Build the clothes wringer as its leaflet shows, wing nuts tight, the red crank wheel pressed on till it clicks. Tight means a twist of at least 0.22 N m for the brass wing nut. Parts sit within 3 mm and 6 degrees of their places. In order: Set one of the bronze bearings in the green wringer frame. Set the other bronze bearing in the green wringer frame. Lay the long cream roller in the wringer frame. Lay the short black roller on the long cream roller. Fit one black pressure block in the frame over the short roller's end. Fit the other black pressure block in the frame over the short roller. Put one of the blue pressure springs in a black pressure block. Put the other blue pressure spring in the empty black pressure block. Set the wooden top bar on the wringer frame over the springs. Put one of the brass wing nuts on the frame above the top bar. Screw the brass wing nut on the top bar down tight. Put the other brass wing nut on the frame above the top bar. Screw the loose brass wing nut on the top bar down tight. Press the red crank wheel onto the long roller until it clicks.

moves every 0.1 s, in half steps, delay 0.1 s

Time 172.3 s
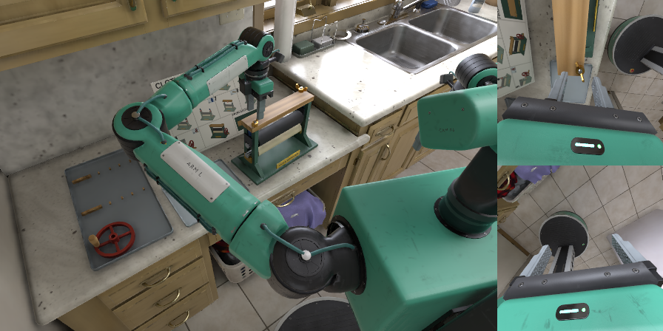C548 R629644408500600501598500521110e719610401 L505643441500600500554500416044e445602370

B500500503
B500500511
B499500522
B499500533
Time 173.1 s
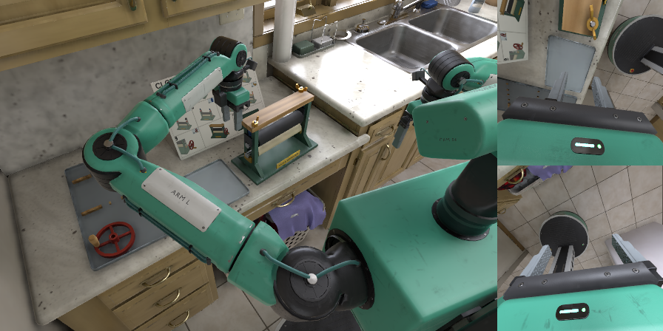C548 R613644413500600501593500536110e705610417 L485643426500600500566500425044e438602350

B497499576
B497500579
B497499580
L500498497 B497499581
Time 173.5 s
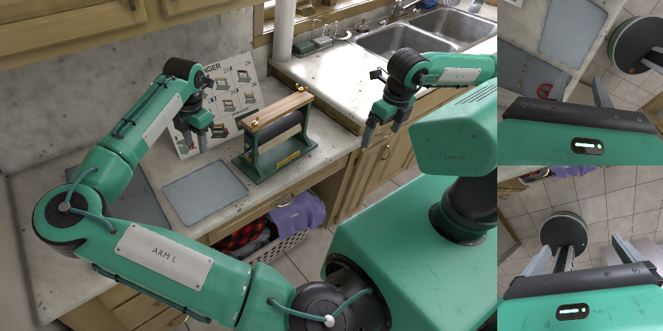C548 R589644415500600501583500556110e679610439 L462643400500600500581500442044e433602316

B497499579
B498499574
B498499567
B498500559
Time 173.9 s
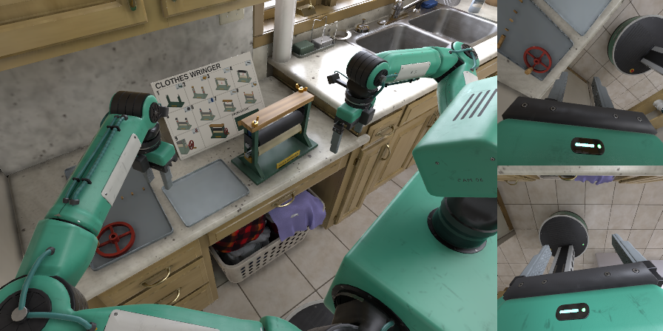C548 R565644411500600501569500573110e647610456 L444643368500600500592500461044e435602280

B498500551
B499499541
B499499529
B499500517
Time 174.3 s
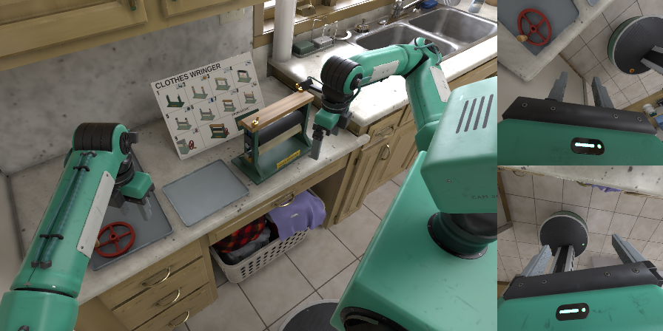C548 R551644407500600501558500582110e624610463 L437643347500600500597500474044e441602256

hold
hold
hold
R474490491501496506460
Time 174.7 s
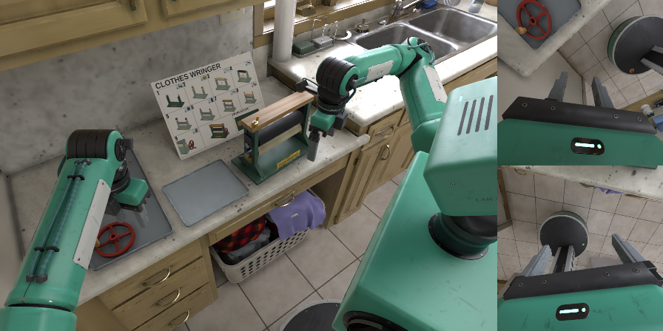C548 R549644406500600501556500583110e619610463 L437643344500600500597500476044e443602252

R443484485500492510460
R414496476500488513460
R401518473500488516464
R395530471500486518500e414506495
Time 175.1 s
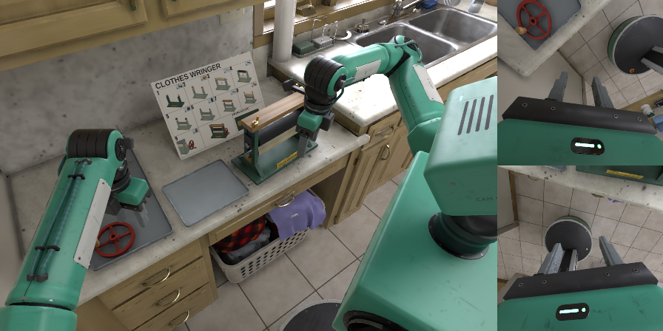C548 R536643403493600500551503586056e609609464 L437643344500600500597500476044e443602252

R395536471500486518500
R395536471502486520500
R395538471502486520500
R395538471502486520500
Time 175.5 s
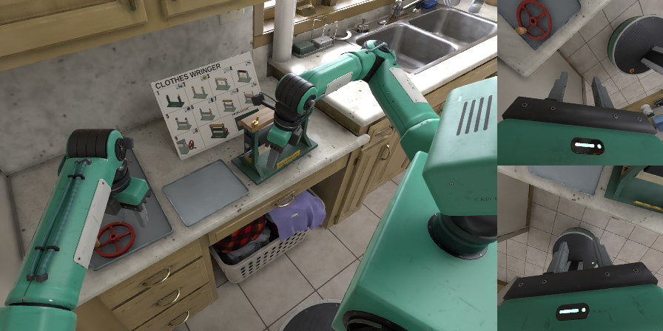C548 R514651397481598500541508591044e591612462 L437643344500600500597500476044e443602252

R396538472503486518500
R395538474503486518500
R395536474502488520500e432522476
R396536472504488521500
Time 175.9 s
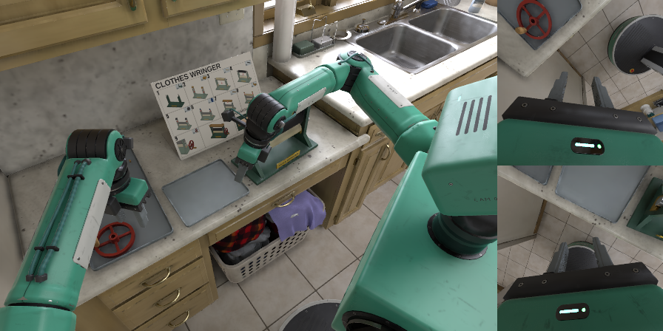C548 R492659392469595499531511594044e575617458 L437643344500600500597500476044e443602252

R396536472505486519500
R398536474506486518500
R395536474505488519500
R395536474505488519500
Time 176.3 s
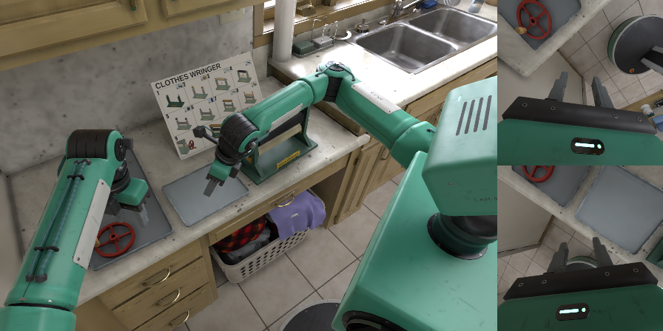C548 R469666386458591498521511597044e561622452 L437643344500600500597500476044e443602252

R395536474506488521500
R396534475506488521500
R398536474508488519500
R398536474508488519500
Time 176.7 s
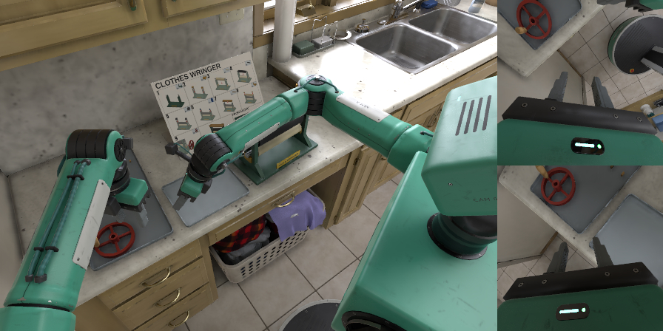C548 R447674381447585498511509599044e548628443 L437643344500600500597500476044e443602252

R396534475508488519500
R396534475508488519500
R398532476508490519500
R406530476506490518500
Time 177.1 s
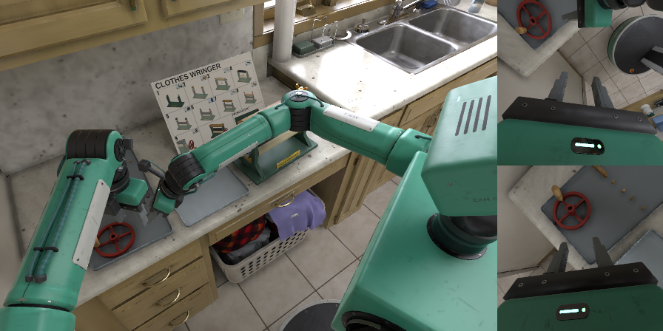C548 R425682375437578497501505600044e537634432 L437643344500600500597500476044e443602252

R418526480507492516500
R440520488506494512500
R461512491504496511500
R481502498
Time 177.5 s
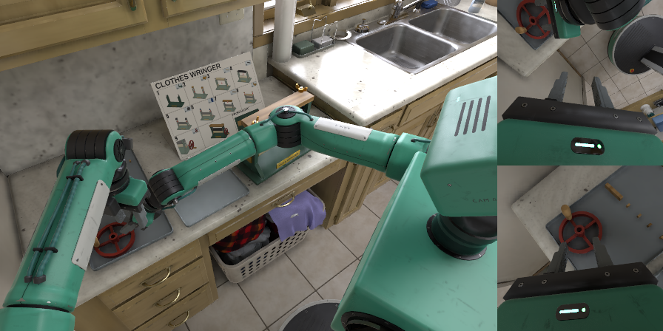C548 R409688371431572497496501600044e528639420 L436643344500600500597500476044e443602252

hold
R502496501
hold
R498500499
R478504498
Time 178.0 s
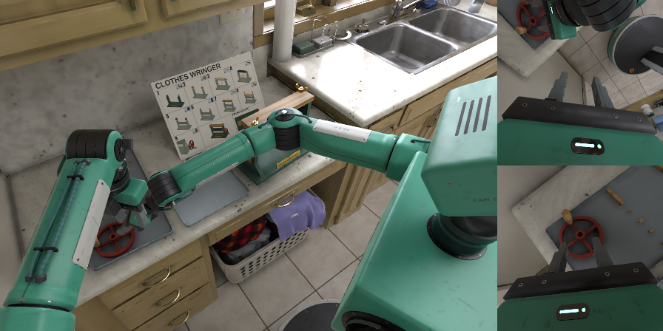C548 R407688371429571497495500600044e527639418 L437643344500600500597500476044e443602252

R457512496
R444526496500502500500
R444540496
R466550498
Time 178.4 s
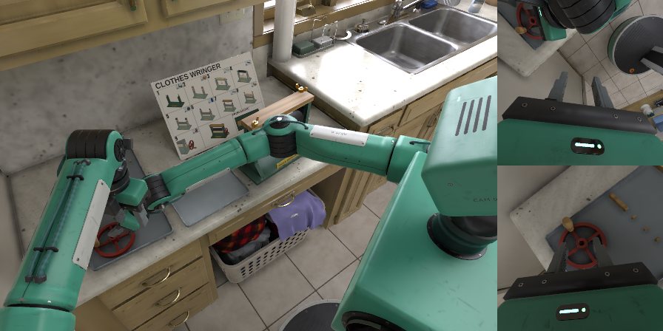C548 R399691370429571497496500600044e522641410 L437643344500600500597500476044e443602252

R490552500
R503544503
R506530502
R504516501
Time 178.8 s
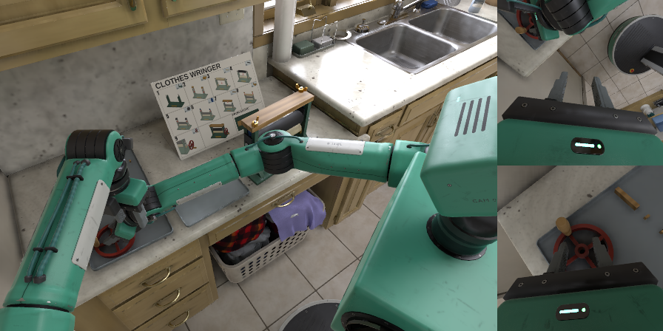C548 R394702370429571497496500600044e520647402 L437643344500600500597500476044e443602252

hold
hold
hold
hold
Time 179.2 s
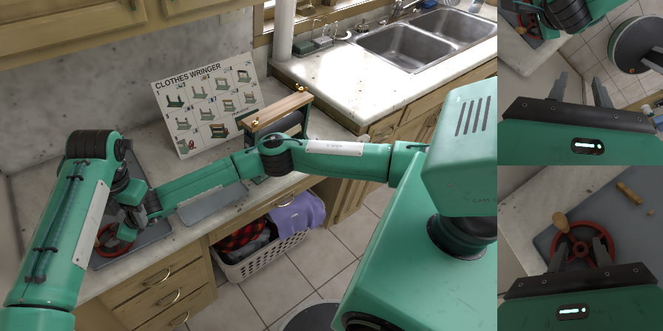C548 R394704370429571497496500600044e520648401 L437643344500600500597500476044e443602252

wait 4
R503496500500500500460
R503496500500500500460
R503496500500500500466
hold
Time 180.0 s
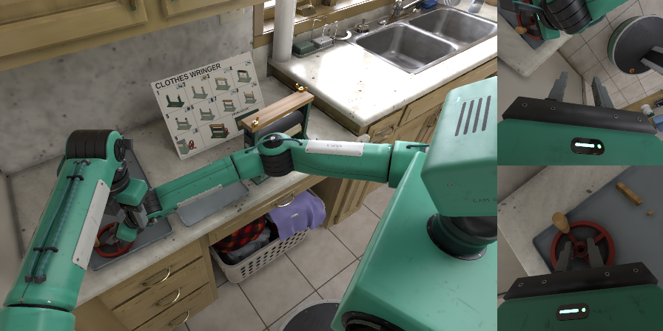C548 R394704370429571497496500600026e520648401 L437643344500600500597500476044e443602252

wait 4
R504466501500502500500
R506432502496504499500
R509398505487510500500
R516388513480514499500
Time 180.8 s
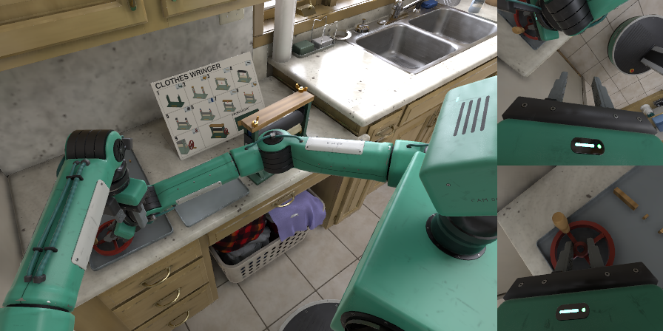C548 R394698370430571498497501600026e520644403 L436643344500600500597500476044e443602252

R524384525476516498500
R534390538474518497500
R545402552474518497500e531474564
R555416563475518495500
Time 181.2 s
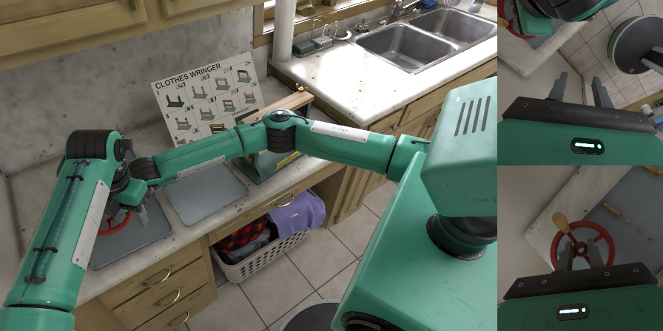C548 R398676375431572494509517598026e523634413 L436643344500600500597500476044e443602252

R563432574475518495500
R568444581475520495500
R573454585475520495500
R577460583475518495500
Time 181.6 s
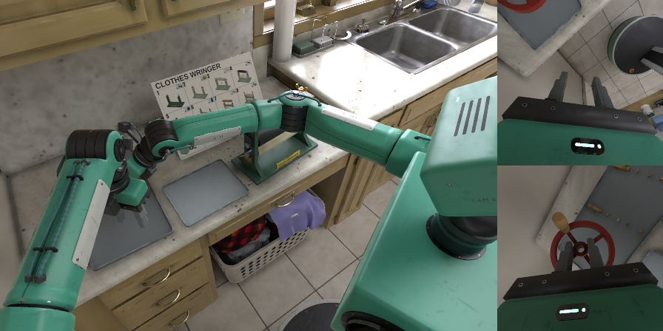C548 R411661389432573491523533592026e534630429 L436643344500600500597500476044e443602252

R580464583475518495500
R581464581475518495500
R581464578475518495500
R582464577477518494500
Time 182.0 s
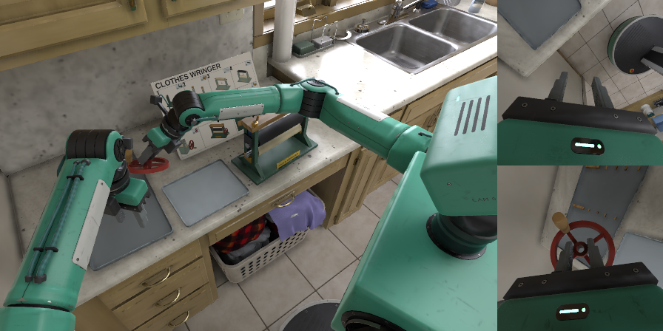C548 R426654406433573487535547581026e550630444 L437643344500600500597500476044e443602251

R585462577477520494500
R586462575477520494500
R586460575477520494500
R586460575475518493500
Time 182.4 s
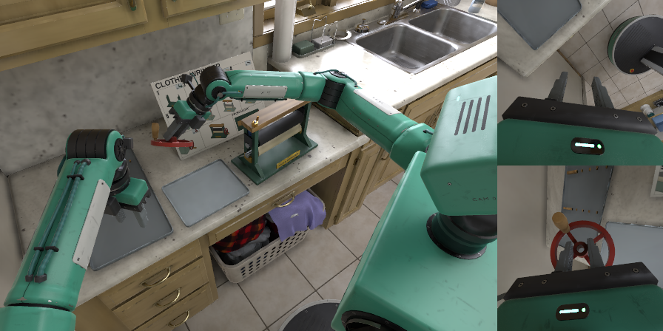C548 R443647422434574484548557567026e567630455 L437643344500600500597500476044e443602252

R586462575475518493500
R584462574477520494500
R586460572477520494500
R587460571476518491500
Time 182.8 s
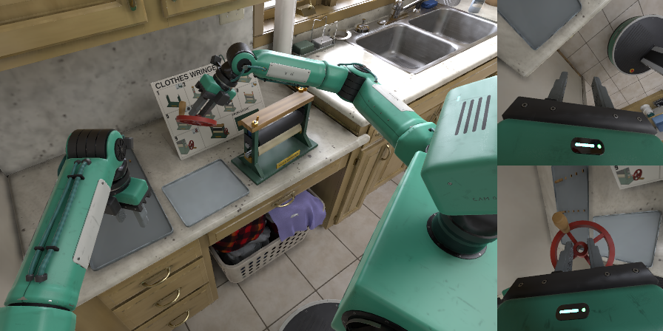C548 R461639437435574480559565549026e584629461 L437643344500600500597500476044e443602252

R587460571476518491500
R588460572476520491500
R588460572478520492500
R587460571478520492500e566486505
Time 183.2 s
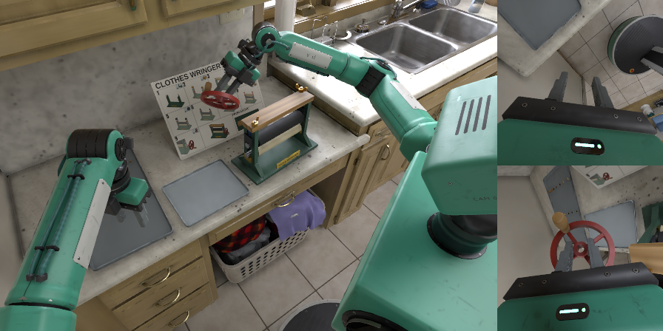C548 R479632452437574476568567529026e599627464 L437643345500600500597500476044e443602252

R588460569476520491500
R588460569476518491500
R588462569478518490500
R588464569478520490500
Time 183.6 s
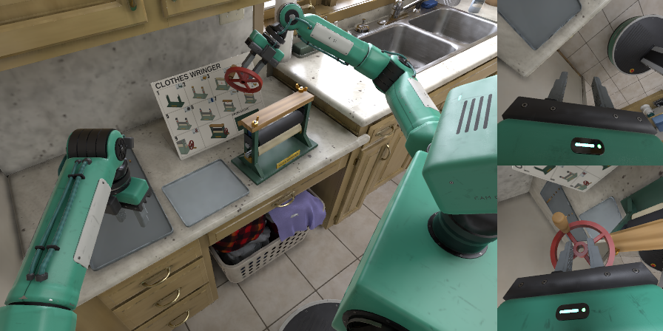C548 R497624466438574473575566508026e613624465 L437643345500600500597500476044e443602252

R591468566479520491500
R592474567479518491500
R594482566478518490500
R595490567478520490500
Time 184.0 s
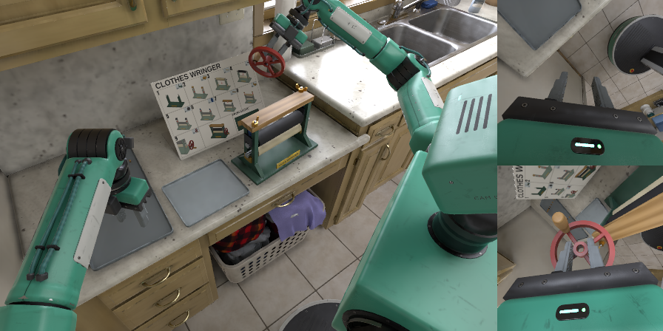C548 R516618481440574469579560488026e623623464 L437643345500600500597500476044e443602252

R596502563479520488500e540492492
R597514561479518488500
R592528554480518489500
R589544549480518489500
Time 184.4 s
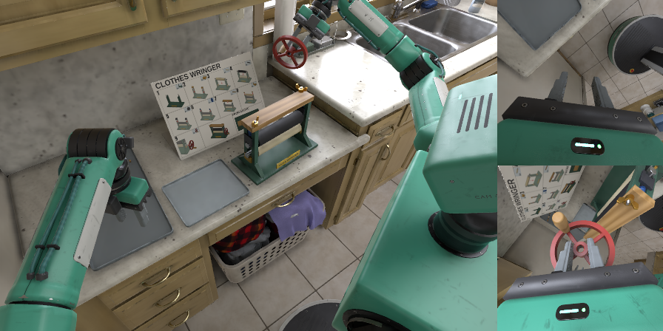C548 R536619495441573465581550468026e633622462 L437643345500600500597500476044e443602252

R585560541479518488500
R577572532479518488500
R568586521480520486500
R558594511480518486500
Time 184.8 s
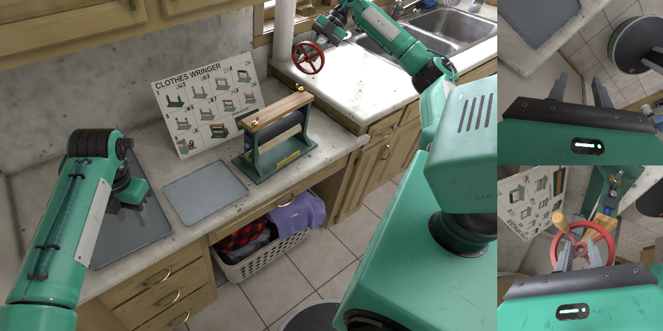C548 R553632505442572462579537451026e642624459 L437643345500600500597500476044e443602252

R549600503480518486500
R541606497479518488500
R533608491480518486500
R527606486480518486500
